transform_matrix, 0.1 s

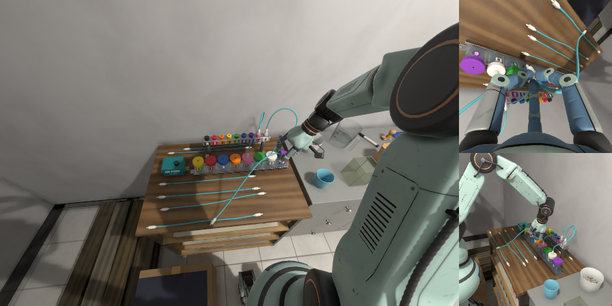R 430 -51 1047, 2 40 -92, -2 92 40, 5, tips 0 -12 146, 9 2 143, -10 2 143. Base. Head -6 50. Camera 47 202 1552, 64 -7 -77, -11 -99 0
matrix: -1.000 -0.019 0.015 0.430 -0.011 0.918 0.396 -0.051 -0.022 0.395 -0.918 1.047; gripper: 0.005; thumb: 0.000 -0.012 0.146; index: 0.009 0.002 0.143; middle: -0.010 0.002 0.143
base: 0.000 0.000 0.000
head: -0.105 0.872

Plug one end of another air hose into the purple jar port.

matrix: -0.997 0.047 0.060 0.469 0.068 0.900 0.431 -0.084 -0.034 0.434 -0.900 1.018; gripper: 0.000; thumb: 0.000 -0.008 0.144; index: -0.005 -0.001 0.136; middle: 0.008 -0.001 0.133
